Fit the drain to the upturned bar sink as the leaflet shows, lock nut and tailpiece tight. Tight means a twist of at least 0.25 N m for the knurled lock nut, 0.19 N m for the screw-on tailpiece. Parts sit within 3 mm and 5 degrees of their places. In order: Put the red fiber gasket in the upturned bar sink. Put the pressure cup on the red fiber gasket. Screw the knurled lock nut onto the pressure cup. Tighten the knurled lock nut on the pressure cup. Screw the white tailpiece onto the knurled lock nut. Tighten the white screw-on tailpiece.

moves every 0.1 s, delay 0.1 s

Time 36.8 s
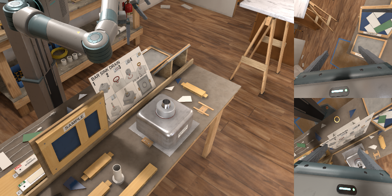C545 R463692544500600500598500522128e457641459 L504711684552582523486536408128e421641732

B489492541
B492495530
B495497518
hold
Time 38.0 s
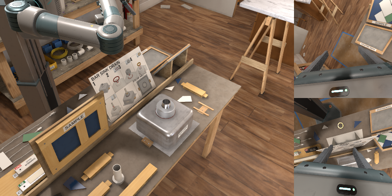C545 R454703560500600499588501547084e467643476 L485711698549582530497536407128e392641737

R468558525501478500500
R469560524501477500500
R471561523501477500500
R473563522501477500500
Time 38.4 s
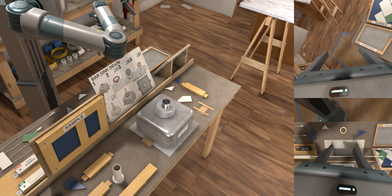C545 R444722569499600500573501568084e469656487 L485711698549582530497536407128e392641737

R476565519501478500500
R479566517501478499500
R482567514500478499500e486545518
R485568511500477499500e484543514
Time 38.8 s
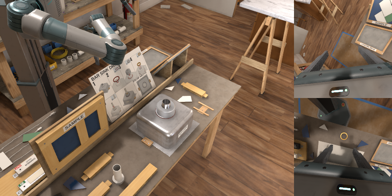C545 R436747576500600500551500586084e465675497 L485711698549582530497536407128e392641736

R488569509501477500500e484539511
R490570507501478500500
R492566506501480500500
R493561505501483500500
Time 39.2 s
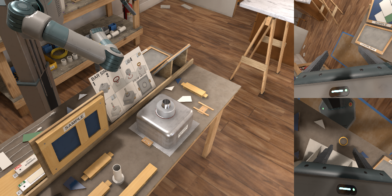C545 R433770579499600500527500596084e460687501 L485711698549582530497536407128e392641736

R495551504501487499500
R496541502500491499500
R497527501
R498517500
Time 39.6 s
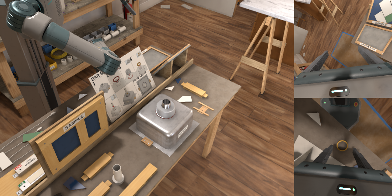C545 R431784580500600500516500599084e457692503 L485711698549582530497536407128e392641736

hold
R499504499
R499501499
hold
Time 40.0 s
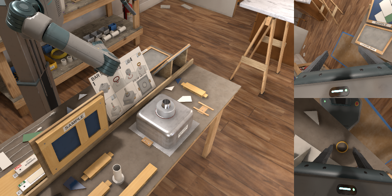C545 R431788580500600500515500599084e456695504 L485711698549582530497536407128e392641736

hold
R499506498501493500500
R500513497501486500500
R500518497501483500500
R500519497500484500500
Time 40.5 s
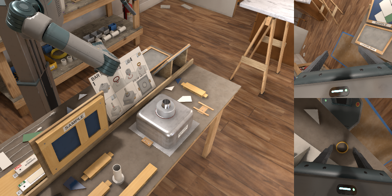C545 R431790580500600500509500600084e456695504 L485711698549582530497536407128e392641736

R500516498
R499511498500495500500
R499506499
hold
